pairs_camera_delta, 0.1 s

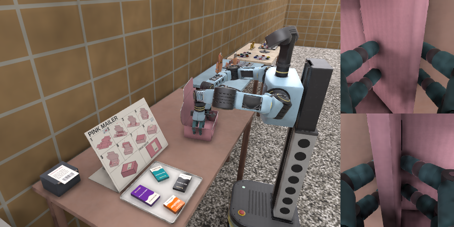R 237 25 1614, 4 85 52, -33 50 -80, 6, tips 19 -12 129, 19 10 128, -19 10 128, -19 -11 128. L 166 97 1412, 2 88 48, -32 46 -83, 38, tips 18 27 131, 19 -27 131, -19 -27 131, -19 27 131. Base. Camera 789, -2 -89 -46

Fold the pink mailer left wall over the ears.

R: position x=+1 y=+2 z=+1 rotation rx=-0.2 ry=+0.0 rz=-0.3 grip=-6 thumb thumb_x=+0 thumb_y=+2 thumb_z=+0 index index_x=+0 index_y=-5 index_z=-2 middle middle_x=+0 middle_y=-5 middle_z=-2 ring ring_x=+0 ring_y=+7 ring_z=-2 | L: position x=+0 y=+17 z=+9 rotation rx=-1.1 ry=-0.1 rz=+0.3 grip=+1 thumb thumb_x=+1 thumb_y=+1 thumb_z=+1 index index_x=+0 index_y=+0 index_z=+0 middle middle_x=+0 middle_y=+0 middle_z=+0 ring ring_x=+0 ring_y=+1 ring_z=+0 | base forward=+0 left=+0 turn_left=+0.0
